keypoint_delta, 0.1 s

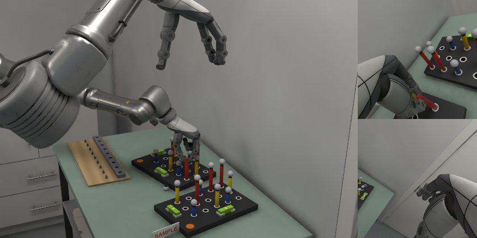R 18 228 940, 0 100 0, 92 0 40, 104, tips 9 -10 133, 25 112 135, 7 113 135, -11 113 131. L 27 693 1447, 1 100 0, -100 0 4, 0, tips 16 -37 134, 17 -61 135, 7 -47 78, -11 -44 69. Base. Camera 792, 0 36 93, 100 0 0

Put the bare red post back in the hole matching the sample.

R500500500 L500492500505500500496500500t501486495i502512496m500500497r500500497 B500500500
